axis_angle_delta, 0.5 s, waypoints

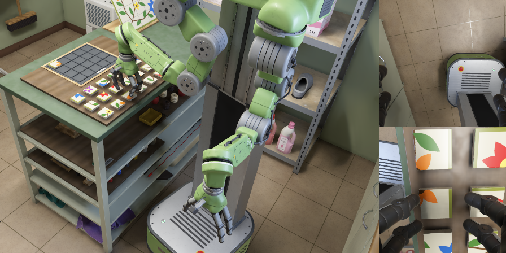R 136 -392 62, 0 -1 -100, 19 -98 1, 52, tips 18 -34 147, 18 34 147, -18 33 147, -18 -34 147. L 370 273 50, 0 0 -100, 0 -100 0, 126, tips 18 74 147, 18 -74 147, -18 -74 147, -18 74 147. Base. Camera 967 660 1034, -58 -48 -66, -69 72 8

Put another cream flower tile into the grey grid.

right position: -0.2 0.7 -0.4; rotation: 0.91 0.42 0.03 0.6; gripper: 5.2; thumb: 0.0 0.1 0.0; ring: 0.0 0.0 0.0
left position: 0.0 -0.1 0.0
base: 0.0 0.0 0.0
